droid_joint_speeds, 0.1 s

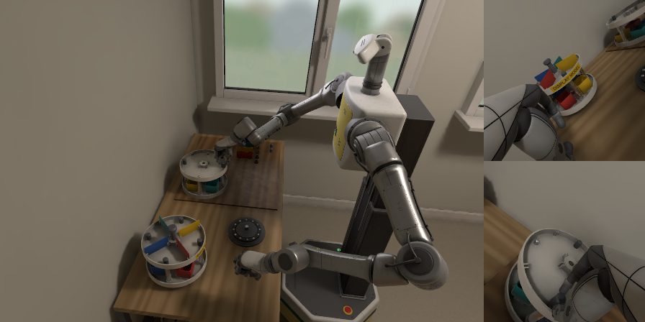R joints 35 35 -54 110 15 -82 66, 626 -129 164, 1 1 -100, 100 0 1, 9, tips 16 32 134, 17 66 136, 7 48 68, -11 46 60. L joints -27 74 -13 121 26 -19 36, 440 476 149, 20 -5 -98, -94 27 -21, 12, tips 16 -31 122, 18 -72 124, 7 -47 80, -11 -43 71. Torso joints 808. Base. Camera 394 1145 1129, 9 -80 -59, -99 -12 2

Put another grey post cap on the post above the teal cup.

[0.04, 0.02, 0.04, 0.07, 0.05, -0.08, -0.01, 0.88, 0.000, -0.011, 0.000, 0.000, 0.016, 0.000, 0.000, 0.000, 0.000, 0.000, 0.000, 0.000, 0.00, 0.00, 0.00, 0.00, 0.00, 0.00, 0.00, 0.89, 0.000, 0.000, 0.000, 0.000, 0.000, 0.000, 0.000, 0.000, 0.000, 0.000, 0.000, 0.000, 0.001, 0.000, 0.000, 0.00]
